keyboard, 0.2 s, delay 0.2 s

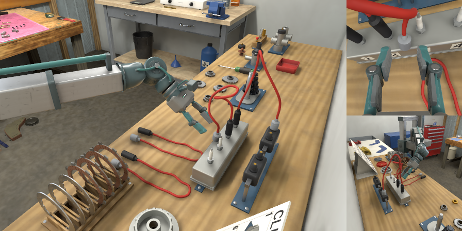R 102 476 628, 71 63 -32, -56 22 -80, 38. Base. Camera 1438, 0 58 82, 100 0 0

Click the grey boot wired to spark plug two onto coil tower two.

> d10 f9 s5
